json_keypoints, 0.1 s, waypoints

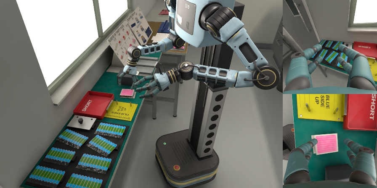R 406 -161 877, 33 18 -93, 85 -48 21, 64, tips 17 -39 133, 19 41 131, -19 54 131, -19 -57 131. L 422 231 1111, 95 -7 -30, -13 -98 -17, 40, tips 19 28 131, 19 -28 131, -19 -28 131, -19 28 131. Base. Camera 621 986 1675, -21 -77 -60, -96 28 -3
{"right": {"points": [366.2, -182.5, 988.3, 370.2, -141.1, 868.2, 441.3, -181.8, 885.8], "thumb": [17.4, -38.8, 132.6], "index": [18.6, 41.3, 130.8], "middle": [-18.6, 54.4, 130.7], "ring": [-18.6, -57.3, 131.0]}, "left": {"points": [308.0, 239.7, 1146.7, 418.1, 201.7, 1105.4, 426.0, 259.8, 1115.8], "thumb": [18.9, 28.0, 131.5], "index": [18.6, -27.7, 131.0], "middle": [-18.6, -28.0, 131.1], "ring": [-18.6, 27.8, 131.0]}, "base": [0.0, 0.0, 0.000]}

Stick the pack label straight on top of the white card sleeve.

{"right": {"points": [364.2, -184.6, 991.8, 372.5, -144.5, 873.2, 434.8, -179.9, 888.2], "thumb": [18.4, -30.8, 130.6], "index": [18.6, 29.3, 130.8], "middle": [-18.6, 41.4, 130.7], "ring": [-18.6, -45.3, 131.0]}, "left": {"points": [307.6, 238.9, 1146.3, 418.1, 202.0, 1105.4, 425.6, 259.2, 1116.0], "thumb": [18.9, 28.8, 131.0], "index": [18.6, -28.0, 131.5], "middle": [-18.6, -28.0, 131.5], "ring": [-18.6, 27.8, 131.1]}, "base": [-0.1, 0.1, 0.000]}
